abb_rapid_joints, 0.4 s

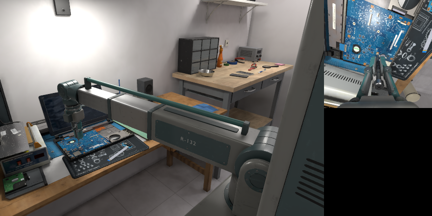R joints -13 92 157 157 -3 -91 -98, 810 158 86, 3 -4 -100, -94 -35 -1, 10. Torso joints 543. Base. Camera -76 457 576, 67 -63 -38, -68 -73 1
MoveAbsJ [-12.5,92.1,156.6,156.6,-2.7,-91.1,-98.0], vmax, fine, tool0;
g_MoveTo 9.6;
Set_torso [543.2];
Set_base [0.0,0.0,0.0];

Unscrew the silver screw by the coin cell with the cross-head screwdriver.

MoveAbsJ [-12.5,91.6,156.7,156.7,-3.4,-90.6,-122.9], vmax, fine, tool0;
g_MoveTo 0.3;
Set_base [0.0,-0.1,0.0];
